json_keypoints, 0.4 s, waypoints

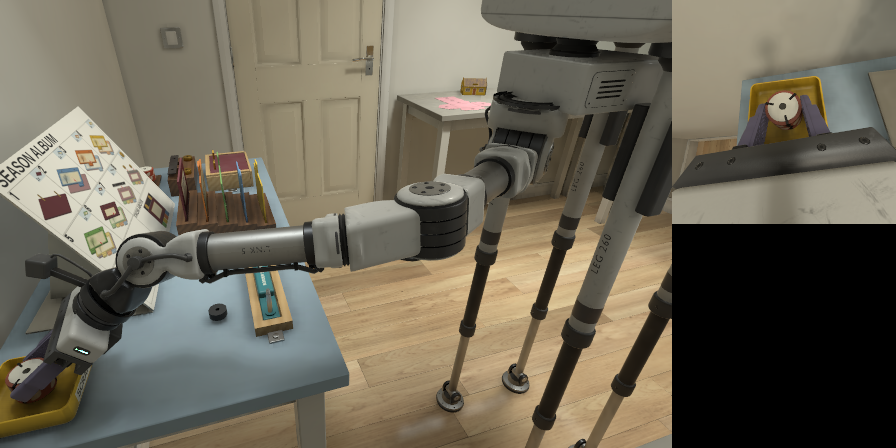R 1077 133 43, 79 5 -61, 7 -100 1, 45. Base. Camera 804 584 460, -27 -83 -49, -95 31 -1
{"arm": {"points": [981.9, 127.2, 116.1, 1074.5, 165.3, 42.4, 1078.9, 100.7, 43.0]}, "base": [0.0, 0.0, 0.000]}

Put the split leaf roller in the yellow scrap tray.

{"arm": {"points": [981.8, 126.7, 104.7, 1074.7, 160.1, 31.0, 1078.4, 104.9, 31.5]}}
